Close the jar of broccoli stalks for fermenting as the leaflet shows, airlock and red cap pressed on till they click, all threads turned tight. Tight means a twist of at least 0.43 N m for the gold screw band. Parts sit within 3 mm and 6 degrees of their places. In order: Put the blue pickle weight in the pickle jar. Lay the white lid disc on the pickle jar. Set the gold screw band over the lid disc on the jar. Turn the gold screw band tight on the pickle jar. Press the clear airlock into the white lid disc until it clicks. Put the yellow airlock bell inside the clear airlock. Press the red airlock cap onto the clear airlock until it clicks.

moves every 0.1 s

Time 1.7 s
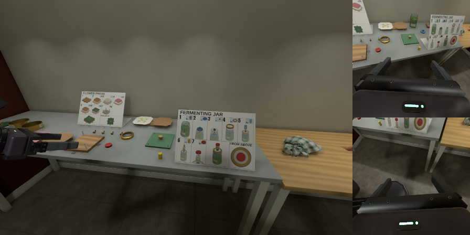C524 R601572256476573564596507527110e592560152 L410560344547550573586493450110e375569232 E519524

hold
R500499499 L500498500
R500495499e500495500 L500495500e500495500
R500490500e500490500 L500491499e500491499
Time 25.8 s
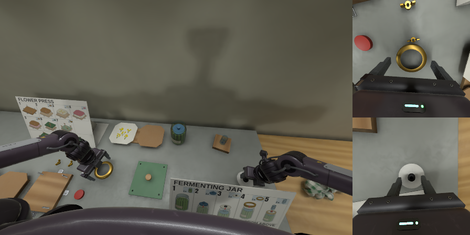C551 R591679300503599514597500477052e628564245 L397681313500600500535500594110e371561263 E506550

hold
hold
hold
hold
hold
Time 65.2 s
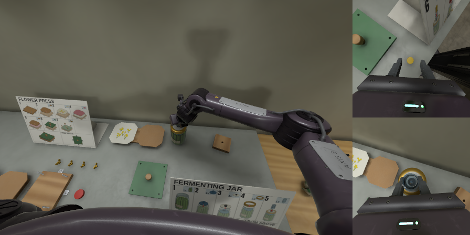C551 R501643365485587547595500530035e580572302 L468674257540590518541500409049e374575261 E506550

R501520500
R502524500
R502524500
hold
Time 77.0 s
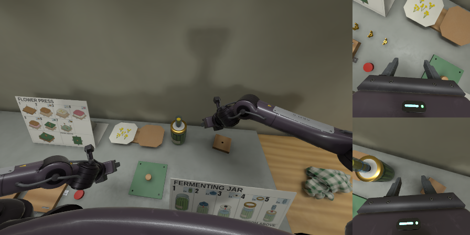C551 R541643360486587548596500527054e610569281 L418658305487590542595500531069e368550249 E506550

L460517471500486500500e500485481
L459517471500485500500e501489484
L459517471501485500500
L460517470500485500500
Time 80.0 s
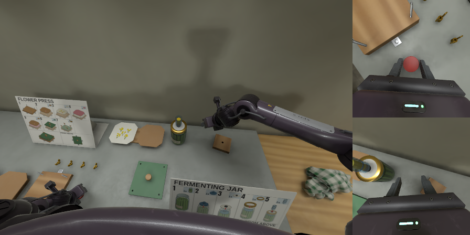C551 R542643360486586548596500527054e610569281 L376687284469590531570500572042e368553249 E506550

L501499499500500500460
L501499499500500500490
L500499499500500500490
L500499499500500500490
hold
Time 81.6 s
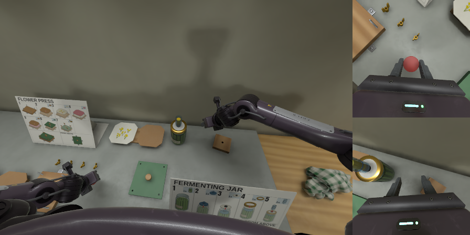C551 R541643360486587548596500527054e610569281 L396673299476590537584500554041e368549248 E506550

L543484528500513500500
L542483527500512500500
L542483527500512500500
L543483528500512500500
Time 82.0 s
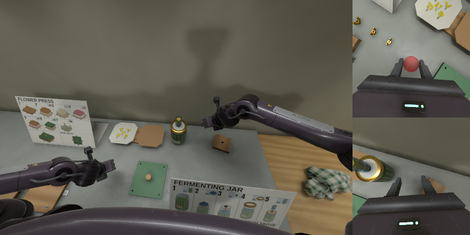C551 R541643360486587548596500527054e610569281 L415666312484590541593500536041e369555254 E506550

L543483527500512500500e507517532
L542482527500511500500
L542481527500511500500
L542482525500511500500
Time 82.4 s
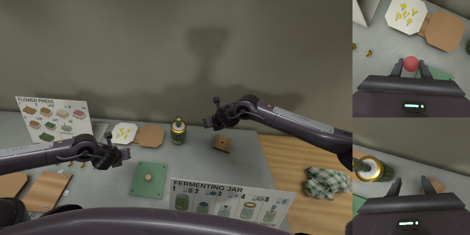C551 R541643360486587548596500527054e610569281 L433659324491590543598500519041e373563268 E506550

L542480524500511500500
L543480524500511500500
L543479524500511500500e526505541
L542479524500510500500e528503539
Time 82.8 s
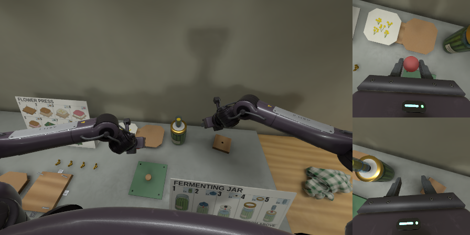C551 R541643360486587548596500527054e610569281 L452650335499590544600500502041e382567285 E506550

L541478524500510500500e529501535
L542478523500510500500
L542477522500510500500
L542476522500510500500
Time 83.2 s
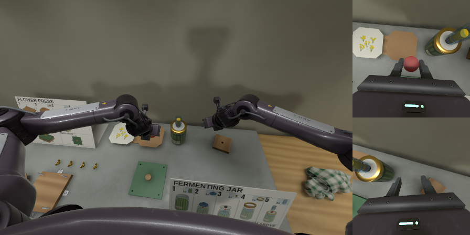C551 R541643359486587548596500527054e610569280 L470640346506590543599500487041e395567299 E506550

L542476522500510500500e533489527
L542476521500510500500e534481526
Re498497503 L541475521501509500500e534477523
L541475521501509500500e533477520
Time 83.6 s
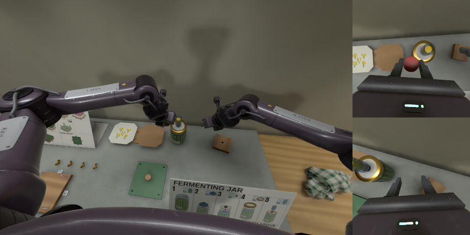C551 R541643359486587548596500527054e610568280 L489630356511590542596500473041e409559310 E506550

L539479519500508499500e534483515
L533485515500507499500
L520497509
L506510503
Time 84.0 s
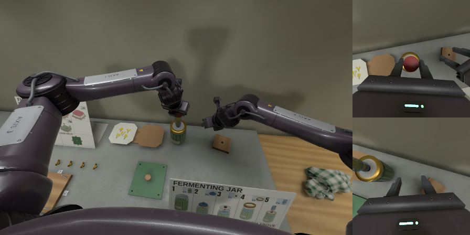C551 R541643359486586548596500527054e609568280 L502624363516590541593500464041e420554315 E506550

L499512499500501500500
L498507498
L498503499
hold
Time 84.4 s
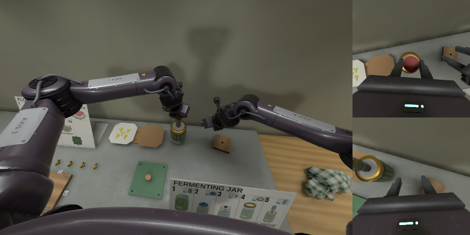C551 R541643359486586548596500527054e610568280 L503628363516590540593500463041e421556315 E506550

hold
hold
hold
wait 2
L498499498
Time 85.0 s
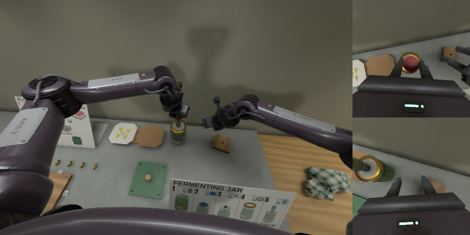C551 R541643359486586548596500527054e610568280 L503628363516590540593500463041e421556315 E506550

hold
hold
hold
L498501498
L496503497
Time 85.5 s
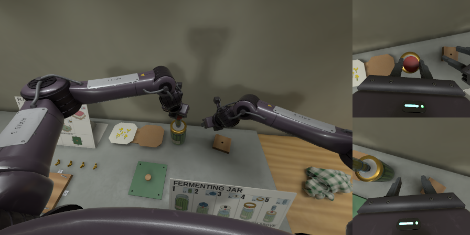C551 R541643359486586548596500527054e610568280 L502628363516590540593500463041e420556315 E506550

L497505498
L498507499
L499506499
L499504498
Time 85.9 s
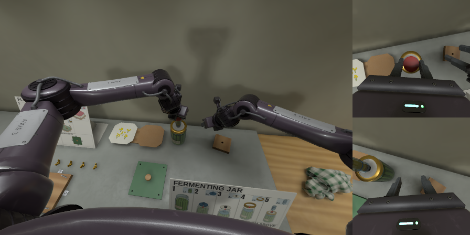C551 R541643359486586548596500527054e610568281 L502631363516590540593500463041e420558315 E506550

L500503498
hold
hold
L500502499
L500500499
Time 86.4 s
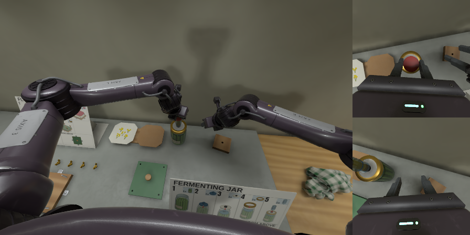C551 R541643360486586548596500527054e610568281 L502631363516590541593500463041e420558315 E506550

hold
L501500499
L501502499
L500503499
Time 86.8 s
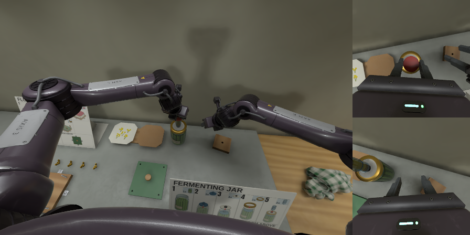C551 R541643359486587548596500527054e610568281 L502631363516590540593500463041e420558315 E506550

hold
L499499498
hold
hold
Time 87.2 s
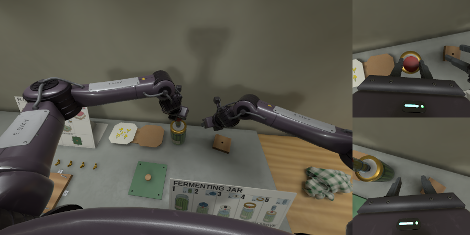C551 R541643359486586548596500527054e610568280 L502632363516590540593500463041e420558315 E506550

L499503499
L499507499
L500508499
L499512498
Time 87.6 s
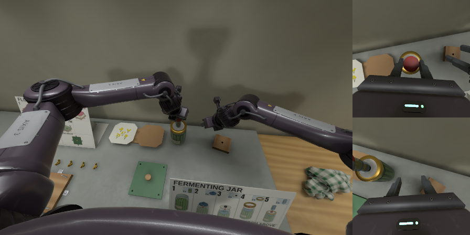C551 R541643360486586548596500527054e610568281 L502633364516590541593500463041e420559315 E506550

L499515498
L499518498
L499518498
L499518498
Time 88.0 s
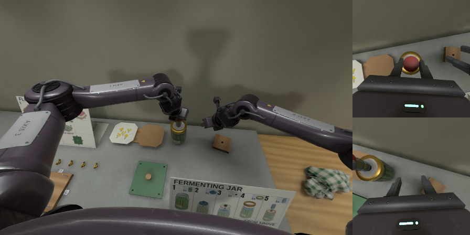C551 R541643360486586549596500527054e610568282 L502633365517589543593500463042e420560316 E506550

hold
hold
hold
L499510498
L499504498
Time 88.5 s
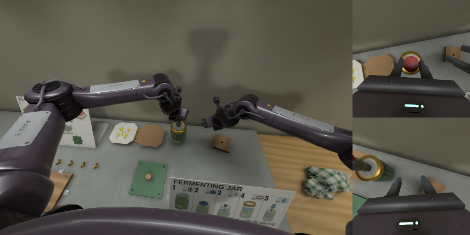C551 R541643360486586548596500527054e610568282 L502634365517589542593500463041e420559316 E506550

L499500498
L499497498
L500496498
hold
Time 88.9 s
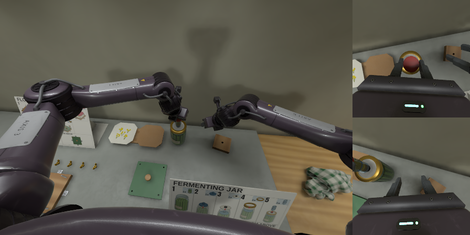C551 R541643359486587548596500527054e610568280 L502633363516590540593500463041e420559314 E506550

hold
hold
L499496498500500500518
hold
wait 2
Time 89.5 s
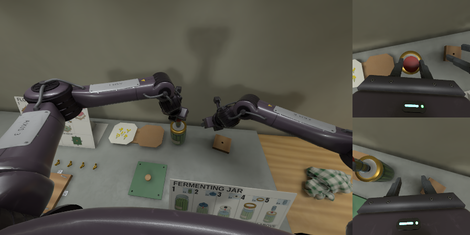C551 R541643359486586548596500527054e610568280 L502633363516590540593500463044e420559314 E506550

hold
hold
L499500499
L498493496
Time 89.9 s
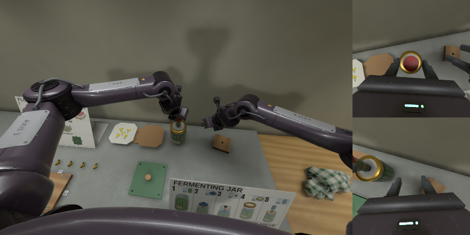C551 R541643359486586548596500527054e610568281 L502632363516590540593500463059e420559315 E506550

L497484492
L494473486e494486499
Re498500502 L493464482e493471498
L492460481e494458497
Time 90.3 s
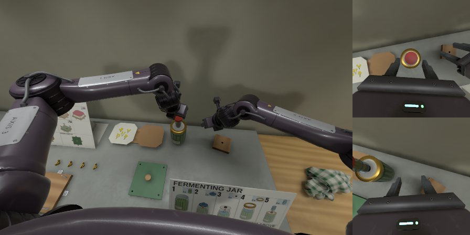C551 R541643359486586548596500527054e610568280 L500622358516590541593500463059e417551314 E506550

L492462481e494455494
L494470486e496462493
L496481490e500475495
L498491495e502489498
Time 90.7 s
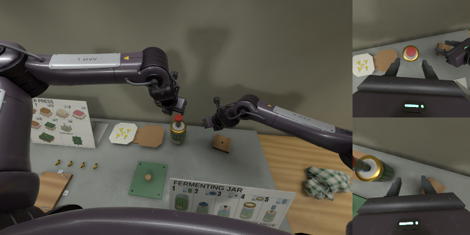C551 R541643360486586548596500527054e610568281 L498609352516590541593500463059e415535312 E506550

Le502497500
L499500499
hold
hold
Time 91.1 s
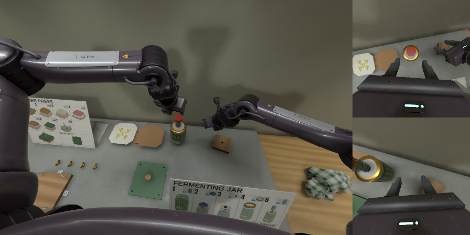C551 R541643359486587548596500527054e610568280 L497608352516590540593500463059e415534311 E506550

hold
hold
hold
hold
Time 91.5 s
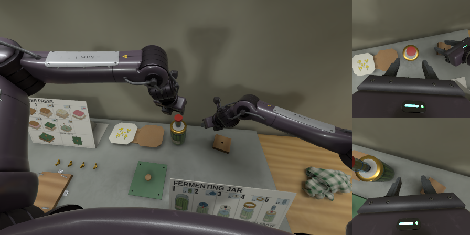C551 R541643359486586548596500527054e610568281 L498608352516590540593500463059e415534311 E506550

hold
hold
